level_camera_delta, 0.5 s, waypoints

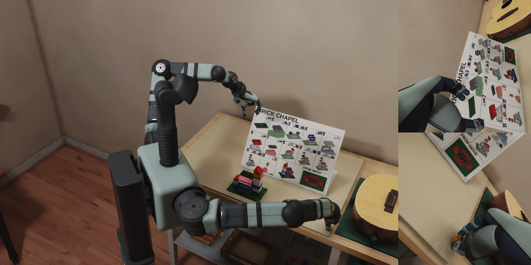R 495 1304 1164, 0 100 -1, 55 0 83, 3, tips 13 28 104, 13 51 105, 5 37 58, -8 34 53. L 204 1004 1553, 1 100 0, -96 1 -29, 45, tips 13 -11 104, 20 -68 105, 5 -68 105, -8 -34 55. Base. Camera 1335, -1 58 81, 100 2 0

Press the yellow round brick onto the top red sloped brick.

R498483502500500500497t501512496i502487496m500500496r500500496 L500500500500500500501t500500500i500500500m500500500r500500500 B500500500
